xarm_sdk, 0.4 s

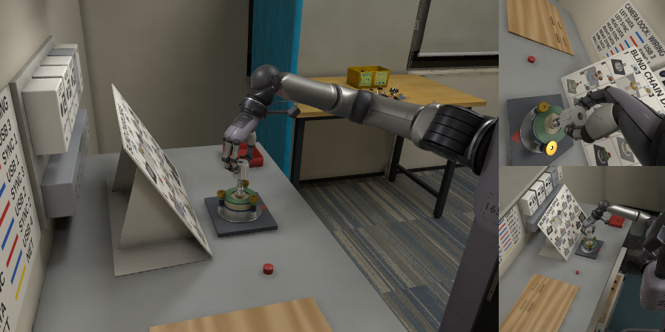R 403 -450 136, 0 0 -100, 96 27 0, 31, tips 13 16 104, 20 59 105, 5 59 106, -8 36 47. Base. Camera 872 263 546, -51 -74 -43, -83 56 4
arm.set_servo_cartesian([402.8, -449.8, 135.6, 180.0, 0.2, 105.6])
arm.set_gripper_position(323)
arm.move_thumb(13.1, 15.9, 104.4)
arm.move_index(20.0, 59.0, 105.5)
arm.move_middle(5.4, 59.3, 105.6)
arm.move_ring(-8.3, 35.9, 46.8)
base.move(0.0, 0.0, 0.0)

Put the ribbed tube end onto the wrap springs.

arm.set_servo_cartesian([402.3, -448.6, 128.9, 179.7, 0.9, 106.5])
arm.set_gripper_position(169)
arm.move_thumb(14.0, 27.4, 102.4)
arm.move_index(19.1, 53.2, 104.3)
arm.move_middle(5.4, 54.0, 103.7)
arm.move_ring(-8.2, 35.7, 46.9)
base.move(0.1, 0.0, 0.0)
